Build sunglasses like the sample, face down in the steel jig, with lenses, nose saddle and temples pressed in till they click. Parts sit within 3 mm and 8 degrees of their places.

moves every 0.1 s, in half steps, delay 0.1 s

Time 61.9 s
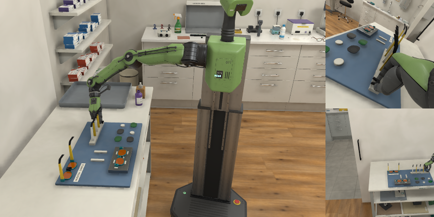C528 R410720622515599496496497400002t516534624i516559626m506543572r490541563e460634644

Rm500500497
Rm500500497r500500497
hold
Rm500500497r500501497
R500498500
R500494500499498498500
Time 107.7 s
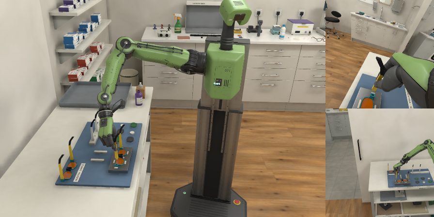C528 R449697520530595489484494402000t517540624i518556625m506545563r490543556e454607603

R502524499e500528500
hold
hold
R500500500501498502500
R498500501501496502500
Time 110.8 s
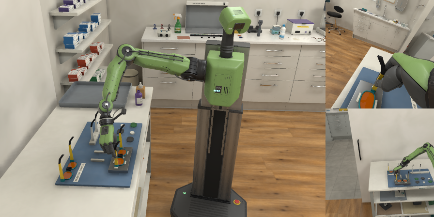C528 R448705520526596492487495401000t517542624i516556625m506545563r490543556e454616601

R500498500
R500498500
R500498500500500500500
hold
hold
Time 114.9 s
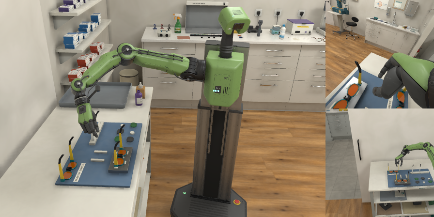C528 R427682530535594498506496400016t515525624i515569625m507543574r490540566e455614601

done
